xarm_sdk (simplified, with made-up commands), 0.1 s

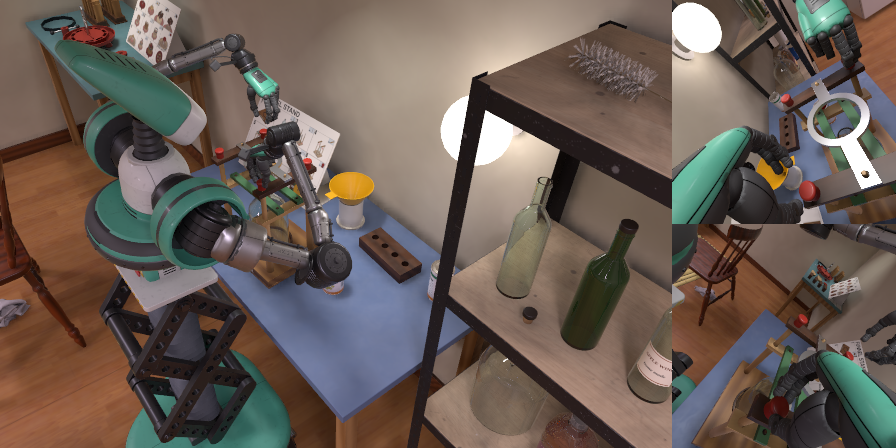R 297 21 1103, 1 0 -100, -2 100 0, 17, tips 15 32 124, 23 63 125, 7 64 125, -10 43 56, -22 42 50. L 443 243 1146, 0 1 -100, -27 96 1, 36, tips 15 -21 124, 24 -72 125, 7 -73 125, -10 -40 66, -21 -40 59. Base. Camera -300 -1093 2045, 46 60 -66, 80 -60 1
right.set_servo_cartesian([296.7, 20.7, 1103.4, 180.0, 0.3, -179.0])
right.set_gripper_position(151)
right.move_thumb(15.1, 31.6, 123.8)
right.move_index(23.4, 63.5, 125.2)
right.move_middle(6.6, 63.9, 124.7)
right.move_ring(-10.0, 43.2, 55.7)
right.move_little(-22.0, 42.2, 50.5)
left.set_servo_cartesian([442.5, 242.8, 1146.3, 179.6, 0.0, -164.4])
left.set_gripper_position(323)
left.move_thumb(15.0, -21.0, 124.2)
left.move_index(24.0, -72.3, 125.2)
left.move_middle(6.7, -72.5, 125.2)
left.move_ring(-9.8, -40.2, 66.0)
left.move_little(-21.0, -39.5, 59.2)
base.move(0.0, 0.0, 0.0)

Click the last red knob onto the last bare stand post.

right.set_servo_cartesian([296.9, 20.8, 1098.1, 180.0, 0.4, -179.0])
right.set_gripper_position(18)
right.move_thumb(18.1, 56.0, 114.6)
right.move_index(21.3, 49.7, 120.4)
right.move_middle(5.6, 51.1, 119.4)
right.move_ring(-10.1, 43.5, 55.6)
right.move_little(-21.6, 42.2, 50.4)
left.set_servo_cartesian([442.6, 242.9, 1146.3, 179.6, 0.0, -164.4])
left.set_gripper_position(321)
left.move_thumb(15.1, -20.4, 124.1)
left.move_index(23.9, -71.5, 125.1)
left.move_middle(6.7, -72.6, 125.1)
left.move_ring(-9.9, -40.3, 66.1)
left.move_little(-20.8, -39.5, 59.1)
